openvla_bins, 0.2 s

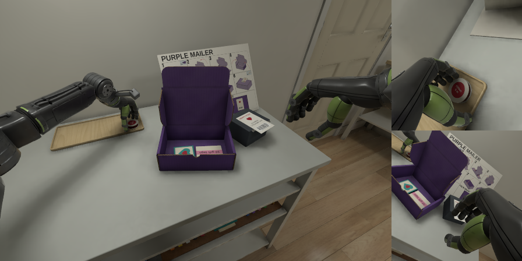R 220 -12 381, -16 65 74, -40 -73 55, 36, tips 15 21 125, 21 72 126, 4 72 125, -13 72 122, -28 75 109. L -262 -34 744, -1 81 59, -14 58 -80, 70, tips 15 -4 125, 21 -89 125, 4 -90 125, -13 -90 121, -27 -88 109. Base. Head 13 37. Camera 458, 0 -79 -61

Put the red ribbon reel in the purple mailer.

128 128 128 128 128 128 97 128 128 128 128 128 128 128 128 128 128 128 128 128 128 128 128 130 128 128 128 128 188 128 128 128 128 128 128 128 128 128 128 128 128 128 128 128 128 128 128 128 128
